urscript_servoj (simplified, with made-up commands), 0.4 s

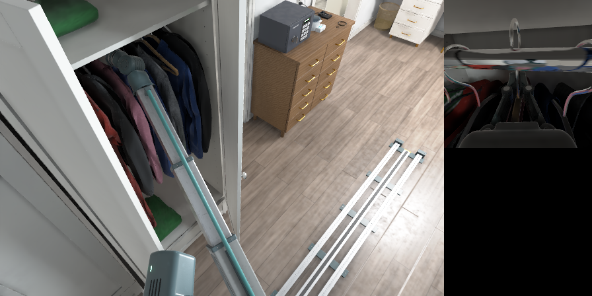R joints -39 122 281 274 44 -35 144, 827 743 1561, 46 88 8, 89 -46 0, 3. Torso joints 516. Base. Camera -130 78 2150, 63 11 -77, 13 -99 -3
servoj([-0.6786, 2.1270, 0.281, 0.274, 0.7710, -0.6084, 2.5077])
rq_move(246)
set_torso([0.516])
set_base([0.000, 0.000, 0.0000])

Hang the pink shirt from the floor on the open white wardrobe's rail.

servoj([-0.6725, 2.1274, 0.270, 0.262, 0.7815, -0.6106, 2.4992])
rq_move(254)
